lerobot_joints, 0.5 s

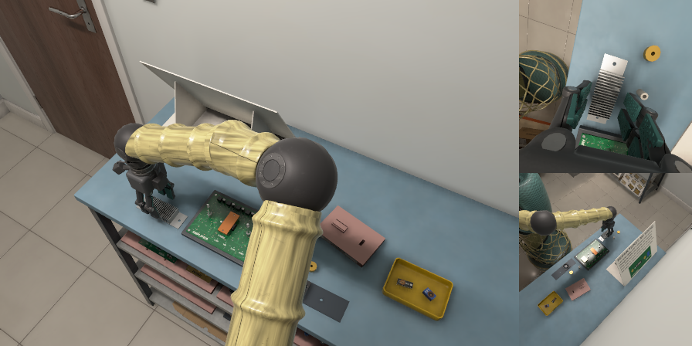R joints 127 8 54 98 -53 -61 -5, 687 121 55, 0 -1 -100, 96 -30 0, 57. Torso joints 523. Base. Camera 129 -306 997, 59 15 -79, 22 -98 -3
{"j1.pos": 126.6, "j2.pos": 7.9, "j3.pos": 53.5, "j4.pos": 98.2, "j5.pos": -53.0, "j6.pos": -61.1, "j7.pos": -4.6, "grip.pos": 51, "t1.pos": 523.3, "forward.pos": 0.0, "left.pos": 0.0, "turn_left.pos": 0.0}

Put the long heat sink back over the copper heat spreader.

{"j1.pos": 126.5, "j2.pos": 7.7, "j3.pos": 53.4, "j4.pos": 98.1, "j5.pos": -53.1, "j6.pos": -60.9, "j7.pos": -4.6, "grip.pos": 51, "t1.pos": 523.3, "forward.pos": 0.0, "left.pos": 0.0, "turn_left.pos": 0.0}
